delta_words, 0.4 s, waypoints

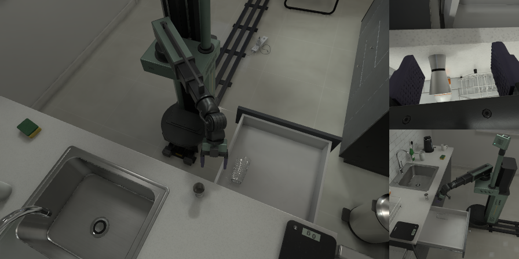R 16 911 373, -7 81 -58, 99 0 -12, 80. Camera 1872, -6 86 51, 100 7 0

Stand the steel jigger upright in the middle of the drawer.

R left 59 up 3 near 31 tipnear 1 ccw 8
